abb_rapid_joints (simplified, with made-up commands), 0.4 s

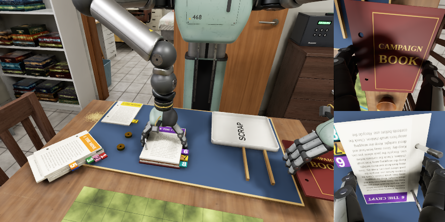R joints 93 26 -119 101 -63 -3 -104, 488 -131 34, 0 -1 -100, -3 -100 1, 126, tips 0 -77 144, 23 67 146, 0 67 146, -23 67 146. L joints 103 36 -123 78 -66 17 41, 615 293 120, 0 -4 -100, 4 100 -4, 126, tips 0 79 143, 23 -72 146, 0 -71 146, -23 -71 146. Torso joints 721. Base. Camera 1013 -24 506, -83 -15 -54, -17 99 -1
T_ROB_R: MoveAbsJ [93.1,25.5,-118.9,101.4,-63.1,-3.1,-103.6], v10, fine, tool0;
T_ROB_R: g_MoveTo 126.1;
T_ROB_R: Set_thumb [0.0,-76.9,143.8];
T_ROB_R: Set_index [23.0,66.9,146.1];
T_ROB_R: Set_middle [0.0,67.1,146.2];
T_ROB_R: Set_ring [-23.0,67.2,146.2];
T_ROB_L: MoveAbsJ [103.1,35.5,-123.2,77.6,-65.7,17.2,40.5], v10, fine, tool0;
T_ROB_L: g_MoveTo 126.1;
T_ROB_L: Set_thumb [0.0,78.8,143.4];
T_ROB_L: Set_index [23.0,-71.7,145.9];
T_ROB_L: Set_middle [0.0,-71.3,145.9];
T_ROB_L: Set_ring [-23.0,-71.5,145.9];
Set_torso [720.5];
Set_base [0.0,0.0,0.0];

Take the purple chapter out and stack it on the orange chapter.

T_ROB_R: MoveAbsJ [97.7,27.1,-116.3,105.2,-67.0,0.1,-101.4], v150, fine, tool0;
T_ROB_R: g_MoveTo 111.5;
T_ROB_R: Set_thumb [0.0,-61.8,149.8];
T_ROB_R: Set_index [23.0,57.4,147.9];
T_ROB_R: Set_middle [0.0,58.8,147.8];
T_ROB_R: Set_ring [-23.0,58.8,147.8];
T_ROB_L: MoveAbsJ [103.2,35.6,-123.1,77.8,-65.7,17.2,40.5], v10, fine, tool0;
T_ROB_L: g_MoveTo 117.4;
T_ROB_L: Set_thumb [0.0,60.6,149.6];
T_ROB_L: Set_index [23.0,-62.1,148.7];
T_ROB_L: Set_middle [0.0,-59.2,149.1];
T_ROB_L: Set_ring [-23.0,-61.9,148.7];
Set_base [0.0,0.1,0.0];
